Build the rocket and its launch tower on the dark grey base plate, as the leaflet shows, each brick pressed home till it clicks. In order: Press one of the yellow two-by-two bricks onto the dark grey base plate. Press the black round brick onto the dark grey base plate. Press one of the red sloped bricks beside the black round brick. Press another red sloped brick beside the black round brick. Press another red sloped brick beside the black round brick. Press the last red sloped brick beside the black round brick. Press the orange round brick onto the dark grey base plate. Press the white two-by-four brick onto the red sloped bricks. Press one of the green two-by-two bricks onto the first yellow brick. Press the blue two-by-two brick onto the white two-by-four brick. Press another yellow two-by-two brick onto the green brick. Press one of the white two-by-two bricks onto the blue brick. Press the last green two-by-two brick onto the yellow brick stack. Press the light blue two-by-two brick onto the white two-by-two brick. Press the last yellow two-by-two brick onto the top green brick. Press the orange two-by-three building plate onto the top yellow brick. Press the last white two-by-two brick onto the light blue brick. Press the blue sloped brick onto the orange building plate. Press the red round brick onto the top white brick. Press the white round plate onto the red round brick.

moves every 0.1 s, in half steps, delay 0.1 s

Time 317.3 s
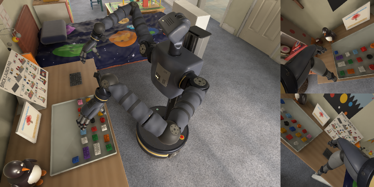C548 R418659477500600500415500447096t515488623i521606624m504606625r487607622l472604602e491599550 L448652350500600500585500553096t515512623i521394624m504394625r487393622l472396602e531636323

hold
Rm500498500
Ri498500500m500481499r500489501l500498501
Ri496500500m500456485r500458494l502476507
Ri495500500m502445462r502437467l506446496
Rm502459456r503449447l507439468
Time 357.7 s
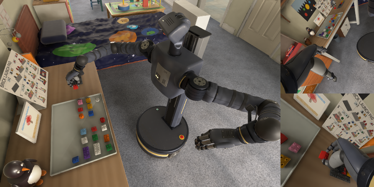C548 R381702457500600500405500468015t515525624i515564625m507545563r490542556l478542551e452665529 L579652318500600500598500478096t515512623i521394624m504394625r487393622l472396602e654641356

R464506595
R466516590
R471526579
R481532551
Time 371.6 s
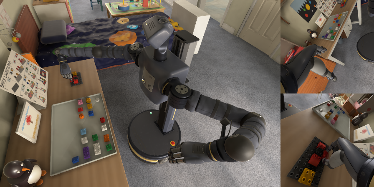C548 R361715488502600500537500407014t515526624i515566625m506545563r490542556l478541551e425661505 L549652305500600500596500472096t515512623i521394624m504394625r487393622l472396602e626641337

R500514500
R500520500
R500526500
hold
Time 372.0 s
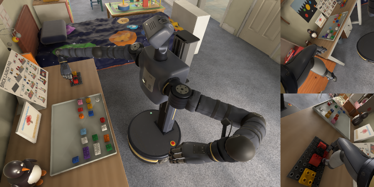C548 R361717488501600500537500407014t515526624i515565625m506545563r490542556l478541551e424661504 L550652305500600500596501472096t515512623i521394624m504394625r487393622l472396602e626641337

R500520500
hold
hold
R500514500t502518495i503482494
R500508500t500499500i500499500
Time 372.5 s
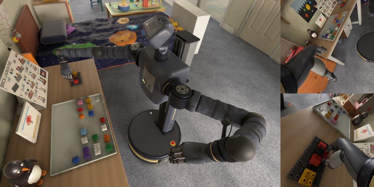C548 R361717488501600500537500407014t515525624i515565625m506545563r490542556l478541551e424661504 L550652305499600500596501472096t515512623i521394624m504394625r487393622l472396602e626641337

R500504500t500499500i500501500
R499502502t500498500i500503500
Rt500497500i500504500
Rt500493500i500508500m500499503r500499502l500499501
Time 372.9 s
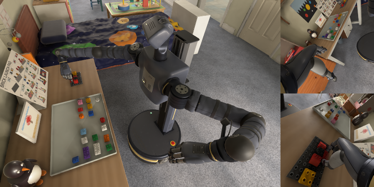C548 R361717488501600500537500407019t515523624i515568625m506545563r490542556l478541551e424661504 L549652305500600500596500472096t515512623i521394624m504394625r487393622l472396602e626641337

R500500500t500492500i500512500m500499506r500497503l501497503
R501494498i500513500m500500507r500499506l500498505
R501472498t500498500i500506500m500500506r500499504l500499503
R503452497500502500500i500499500m500500505r500500503l500500502e508484528
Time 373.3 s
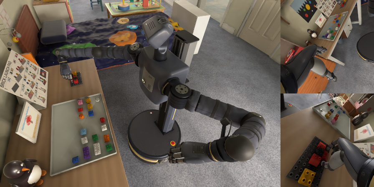C548 R361716488502600501537500407032t515515624i515581625m506544569r490540561l478539555e424661504 L549652305500600500596500472096t515512623i521394624m504394625r487393622l472396602e626641337

R508444482500512500500m500500504r500500502l501500502
R518448466500524500500r500500502
R525460451500532500500r500500502
R530474442499536502500r500500502l500500502
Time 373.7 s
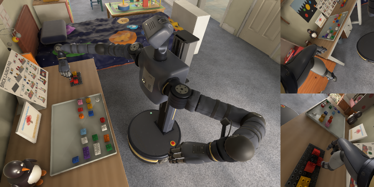C548 R364705483501600501526501403031t515515624i515578625m506544574r490540564l479539557e429660514 L549652305500600500596500472096t515512623i521394624m504394625r487393622l472396602e626641337

R530486436497538501500r500500502
R529494438498538499500l500500502
R529498440498538499500
R528500442497536501500e527490534
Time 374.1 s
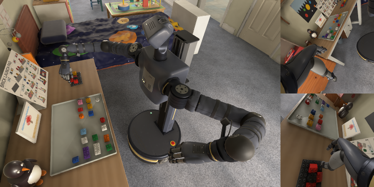C548 R371702470502600501499501400031t515515624i515578625m506544574r490540566l479539559e436661525 L549652305500600500596500472096t515512623i521394624m504394625r487393622l472396602e626641337

R528500442497536501500
R527500444498538499500
R527500446500538500500
R527500446500536500500
